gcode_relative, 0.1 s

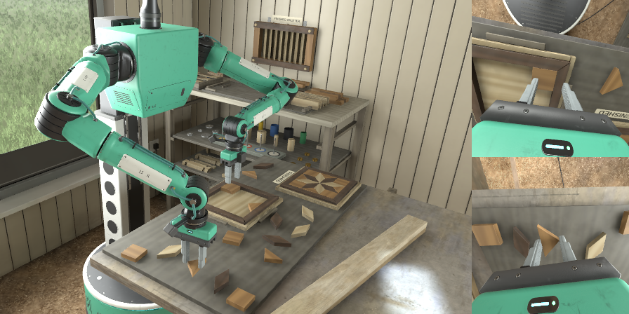R 592 -410 791, 0 0 -100, -99 -16 0, 37. L 381 89 790, 1 0 -100, 1 100 0, 50. Base. Camera 1193 -1166 1511, -50 78 -39, 83 56 5

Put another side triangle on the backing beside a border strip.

T1 G91 G1 X-5.5 Y13.9 Z4.1 A0.0 B0.0 C-4.0 S31.1
T2 G91 G1 X-1.8 Y23.3 Z1.5 A-0.2 B0.1 C-0.4 S50.4
